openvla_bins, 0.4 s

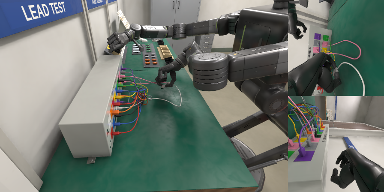R -185 -224 774, -81 59 -1, 16 20 -97, 6, tips 17 32 106, 18 62 108, 6 43 74, -10 40 66, -21 39 59. L 98 -43 764, -22 98 3, 91 21 -35, 5, tips 18 -33 106, 19 -60 108, 6 -45 63, -10 -42 56, -22 -42 51. Base. Camera 431, -2 -83 -56

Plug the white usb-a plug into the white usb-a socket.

128 128 128 128 128 128 16 128 128 128 128 128 128 128 128 128 128 128 128 128 128 128 135 145 109 126 90 102 0 128 128 128 128 128 128 128 128 128 128 128 128 128 128 128 128 128 128
